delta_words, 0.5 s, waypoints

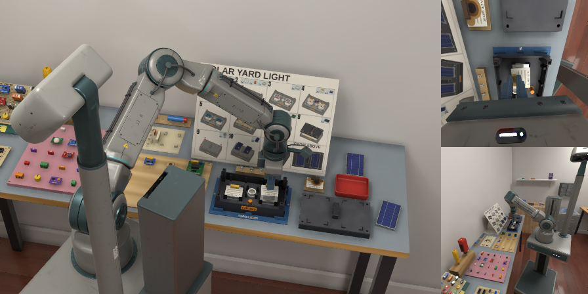R 186 1396 1329, -1 100 0, -9 0 -100, 7. Base. Camera 1453, 2 69 73, 100 -3 0

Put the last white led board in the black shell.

R down 8 cw 4 close 7 B500500500
